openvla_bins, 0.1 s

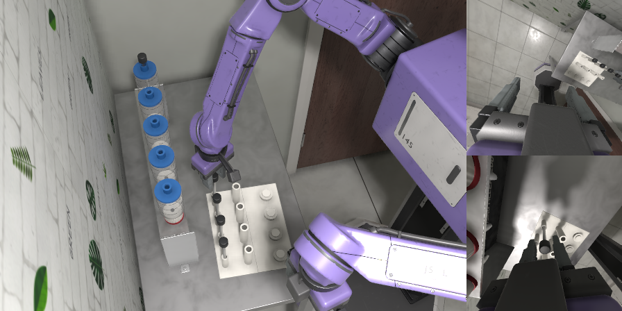R -48 55 1292, 0 53 85, 70 -60 38, 35. L 126 230 844, 0 53 85, -44 -76 48, 94. Base. Camera 2020, 0 -53 -85

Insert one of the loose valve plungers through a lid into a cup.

128 128 129 128 128 128 94 128 128 128 128 128 128 255 128 128 128
